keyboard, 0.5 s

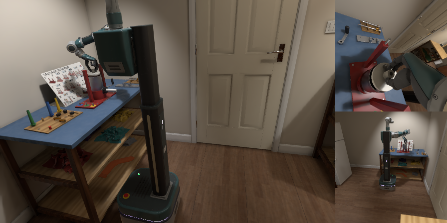R -617 343 1579, 2 100 0, 86 -2 52, 17, tips 14 29 124, 23 62 125, 6 60 125, -10 43 56, -22 42 51. Base. Camera 1349, -3 43 90, 100 7 0

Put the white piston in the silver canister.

> f11 x15
